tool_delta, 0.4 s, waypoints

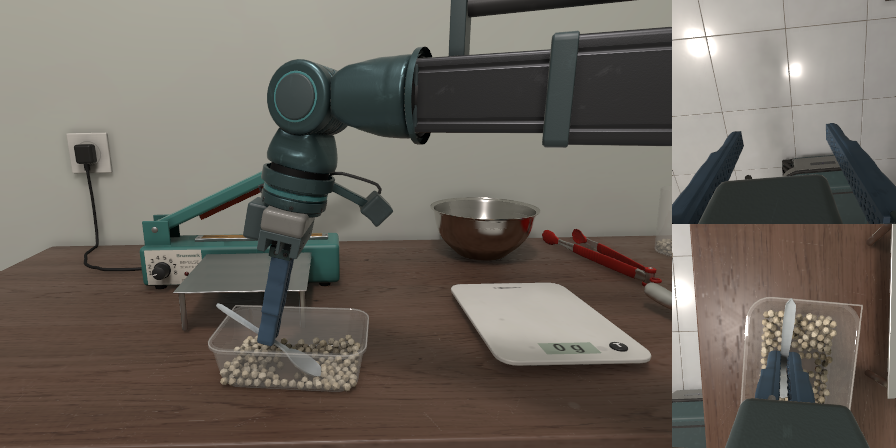R -74 222 432, -22 97 3, 11 0 99, 6. L -263 228 -160, 0 100 0, -1 0 100, 80. Camera 277, 0 24 97, 100 2 0

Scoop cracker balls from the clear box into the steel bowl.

R482500502501481500494 L500500500500500500500
